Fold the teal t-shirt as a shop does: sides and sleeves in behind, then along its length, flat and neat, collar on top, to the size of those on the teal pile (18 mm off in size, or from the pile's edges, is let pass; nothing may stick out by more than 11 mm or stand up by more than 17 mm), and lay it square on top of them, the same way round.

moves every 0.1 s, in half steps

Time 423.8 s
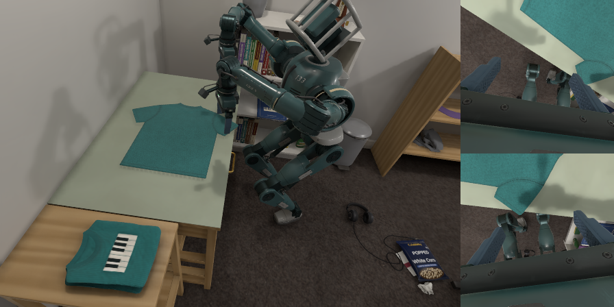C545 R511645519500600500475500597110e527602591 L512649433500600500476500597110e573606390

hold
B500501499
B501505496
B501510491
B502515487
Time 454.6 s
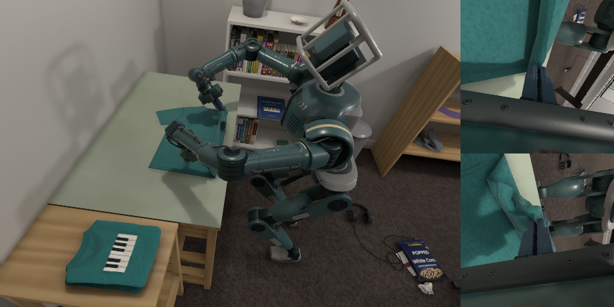C545 R514688505561579494578438491003e542625545 L505696418564576492576435491003e519637369

R519496497 L507498499499500502500
R511498500
hold
hold
hold
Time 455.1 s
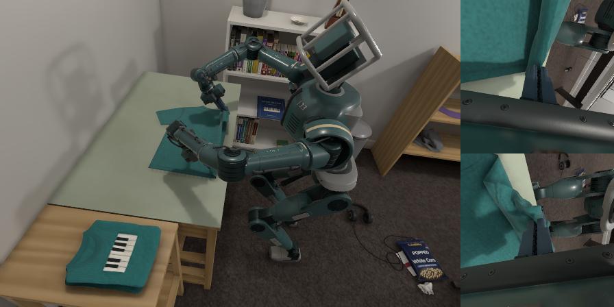C545 R516688505562579493578438491003e543625547 L506696418564577492576436491003e519636368

L502500501
hold
hold
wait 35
R507498499
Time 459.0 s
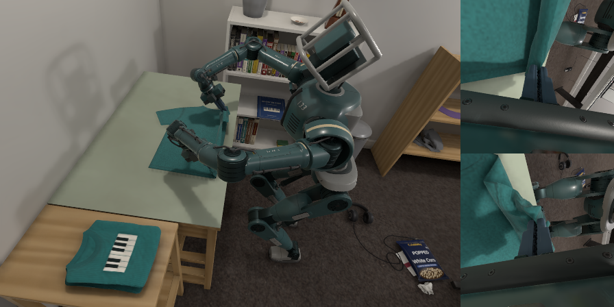C545 R516688505562579494578438491003e543625547 L506696418564577492576436491003e519636368

R514496497 L503500499
R520494498 L504500500
R523492497500502500500 L504500500
R526492496 L504500500
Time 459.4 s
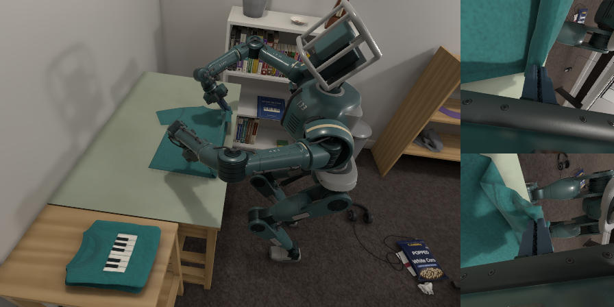C545 R520687504561579493578438491003e545624550 L507696418564577492576436491003e519636367

R528494497 L506500501
R528498497498500499500 L506498501502498501500
R528500497 L507498499
R526502496 L505500498501500498500
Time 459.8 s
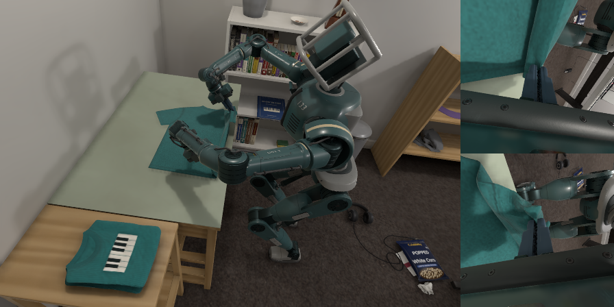C545 R525686504561579493578438491003e548623553 L508696418563577493577436491003e520636366

R524502495 L504500500
R520504498 L504500500
R518502499
R512502498e504492502
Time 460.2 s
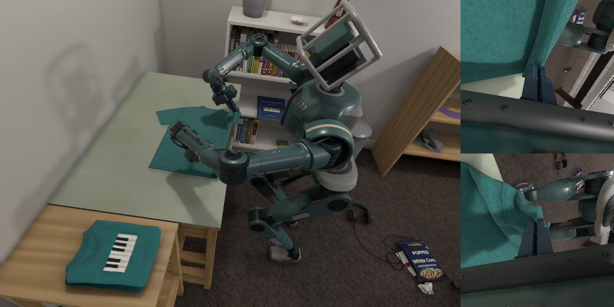C545 R530687503561579493578438491003e550623556 L509696418564576493576436491003e520636365

L500500500
hold
hold
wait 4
R493502501
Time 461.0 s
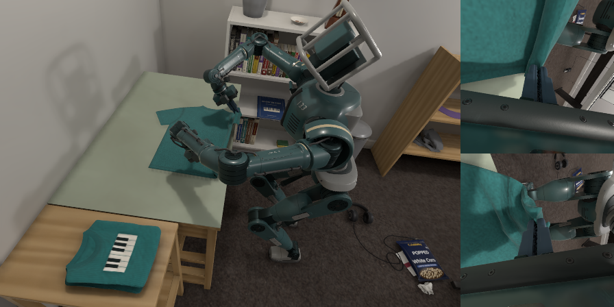C545 R530687503561579492578438491003e550622555 L509696418564576493576436491003e520636365

R486504503 L498500499
R481506503501500498500 L496502500499500497500
R480506502 L496502500
R477506503501500498500 L496502500499500497500
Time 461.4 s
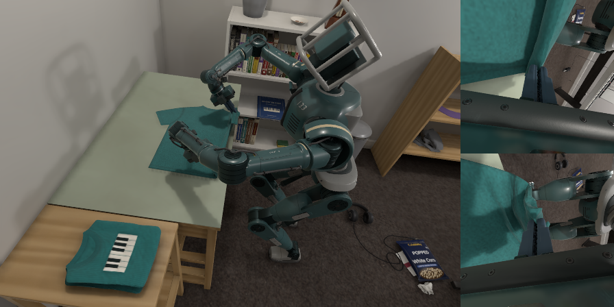C545 R527688503562578493578438491003e548623553 L508696418565576493575435491003e520637366

R474506504501500498500 L494502499
R472506505500500496500 L493502501500500496500
R470506504 L493502501
R466506503499500497500 L493504501500500496500
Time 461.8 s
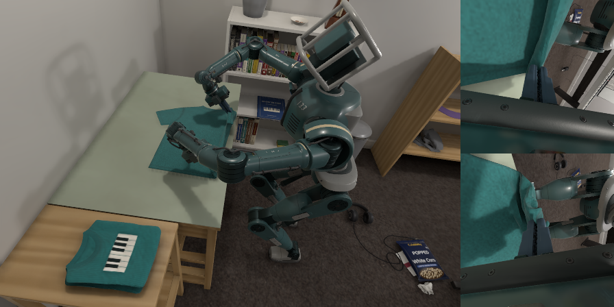C545 R521689504564577493576436491004e545625550 L507697418567574492574433492003e519638368

R465506505500500496500 L491504500
R465510505 L491506500499500497500
R466512503 L491506500499500497500
R468514504501500498500 L491506500500500496500
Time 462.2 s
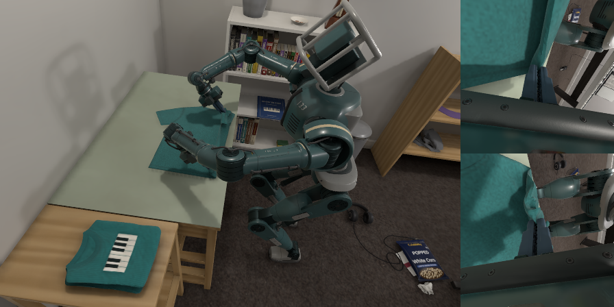C545 R513691505566575492575434491004e540628544 L505698418568573492572431492003e519639371

R471518503 L491508500
R475520502 L490508502
R477522503 L491508500
R479522504 L491508500499500497500
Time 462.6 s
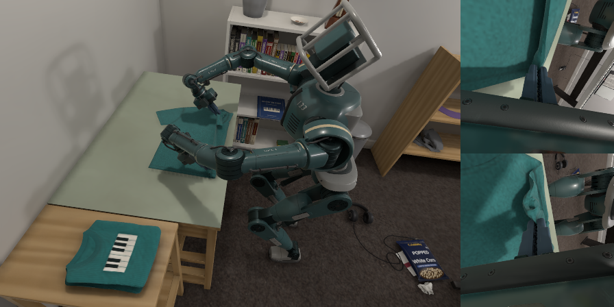C545 R508695506566575493574433491004e537632539 L503699419569572492571430492003e518641373

R483522504 L494508499
R486520503 L496508500
R488518502 L496506500
hold
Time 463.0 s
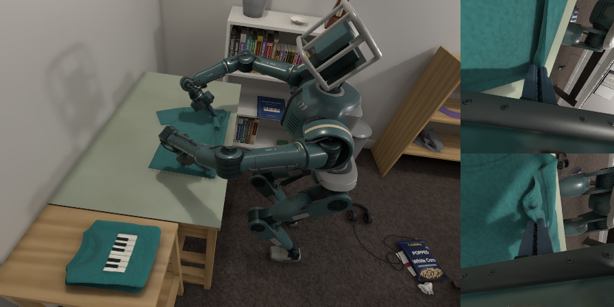C545 R504700506566575493574434491004e535636535 L501701419570571492570429492003e518642375

hold
R500500500 L500500500
hold
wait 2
R497502501498500499500
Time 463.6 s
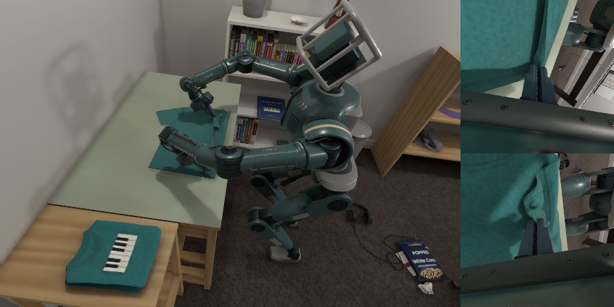C545 R504700506566575493574434491004e535636535 L501701419570571492571430492003e518642375

R493504501 L497502501
R490506502 L496502500
R488506502500498500500 L496502500
R488506502
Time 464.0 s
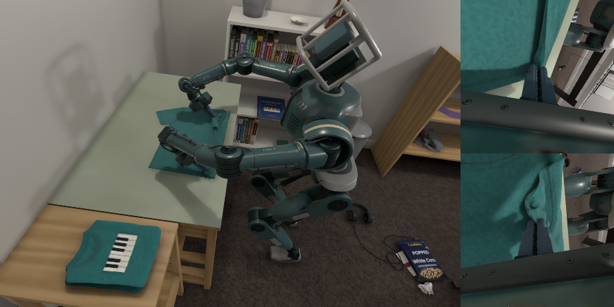C545 R502701507566575492574433492004e534638532 L501702419570571492571430492003e518643376

R491504500 L498502499
R496502500499500497500
L500500500501500498500
R499500502500500500500
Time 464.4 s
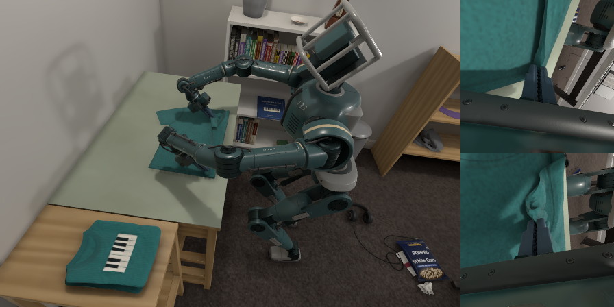C545 R501702507567574492573433492004e533639530 L500702419570571492570429492003e517643377

R500500500
hold
R500500500500500500529 L500500500500500500528
hold
